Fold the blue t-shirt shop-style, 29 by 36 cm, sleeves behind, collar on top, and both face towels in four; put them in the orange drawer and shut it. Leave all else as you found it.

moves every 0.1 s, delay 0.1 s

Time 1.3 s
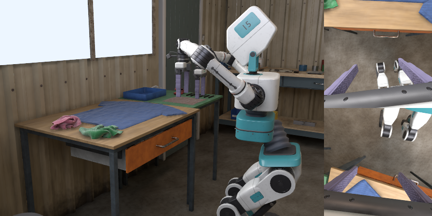C513 R559597747500600500464500407128e617541794 L527581678500600500536500593128e544526605

hold
B505500496
B517500488
B532499477
B545499467
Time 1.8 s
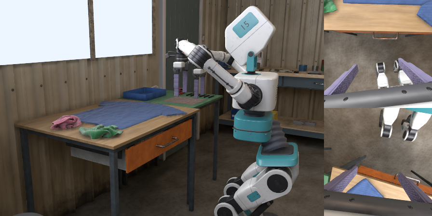C513 R556597752500600500461500408128e615541797 L521581684500600500539500592128e536526611

L499501502 B552498461
R500500501 B553498461
B548498465
B538499472
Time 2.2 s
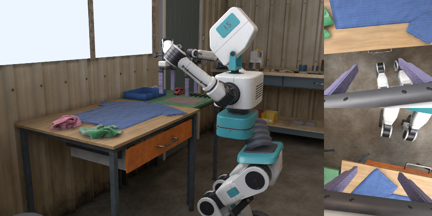C513 R545597771500600500450500413128e610541808 L503581707500600500550500587128e509526633

B523500483
L501499498
R501499498
hold
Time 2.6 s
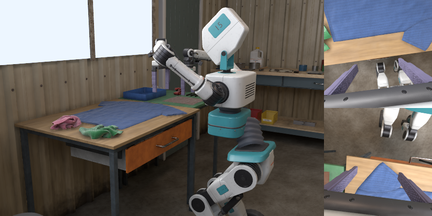C513 R543597776500600500448500415128e608541811 L499581713500600500552500585128e502526639

hold
hold
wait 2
R500498500 L500498500
R500492500e500492500 L500492500e500492500
